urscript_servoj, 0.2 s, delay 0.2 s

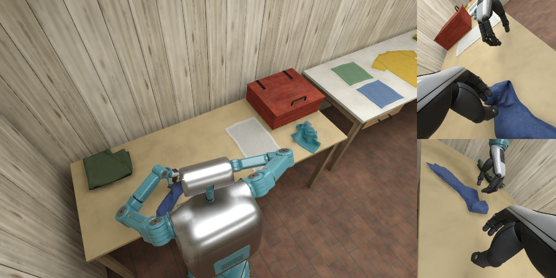R joints 54 67 -82 136 33 -43 42, 353 -153 877, 0 12 -99, 75 66 8, 50, tips 15 14 124, 21 79 126, 4 80 126. L joints 56 31 -63 105 64 -68 -11, 440 48 885, -2 6 -100, -30 95 6, 23, tips 15 -28 124, 21 -66 125, 4 -66 125. Torso joints 319. Base. Camera -370 174 2299, 57 -24 -78, -43 -90 -4
servoj([0.9400, 1.1613, -1.4237, 2.3682, 0.5806, -0.7536, 0.7351]) # right
rq_move(121) # right
set_thumb([0.015, 0.014, 0.124]) # right
set_index([0.021, 0.079, 0.126]) # right
set_middle([0.004, 0.080, 0.126]) # right
servoj([0.9759, 0.5420, -1.0996, 1.8271, 1.1086, -1.1819, -0.1898]) # left
rq_move(195) # left
set_thumb([0.015, -0.028, 0.124]) # left
set_index([0.021, -0.066, 0.125]) # left
set_middle([0.004, -0.066, 0.125]) # left
set_torso([0.319])
set_base([0.000, 0.000, 0.0000])

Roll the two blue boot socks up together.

servoj([0.9399, 1.1617, -1.4237, 2.3678, 0.5812, -0.7522, 0.7347]) # right
rq_move(122) # right
servoj([0.9910, 0.5228, -1.1088, 1.8113, 1.1043, -1.2067, -0.1787]) # left
set_thumb([0.015, -0.027, 0.124]) # left
set_index([0.021, -0.067, 0.125]) # left
set_middle([0.004, -0.066, 0.126]) # left
